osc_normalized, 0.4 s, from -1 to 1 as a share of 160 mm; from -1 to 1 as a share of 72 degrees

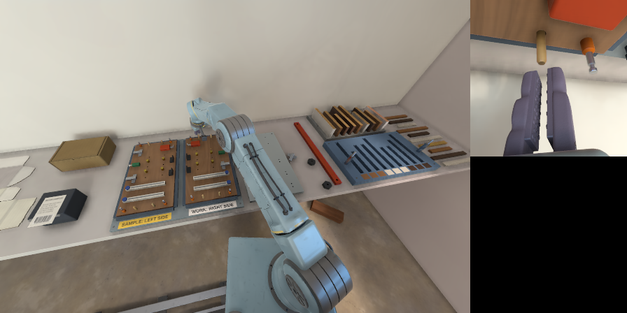R 697 415 62, 26 23 -94, -67 74 0, 7. Base. Head 2 49. Camera 17 187 656, 65 2 -76, 3 -100 0

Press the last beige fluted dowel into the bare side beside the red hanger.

[0.015, -0.021, -0.104, -0.008, 0.004, 0.000, 0.99, 0.000, 0.000, 0.000, 0.000, 0.000]
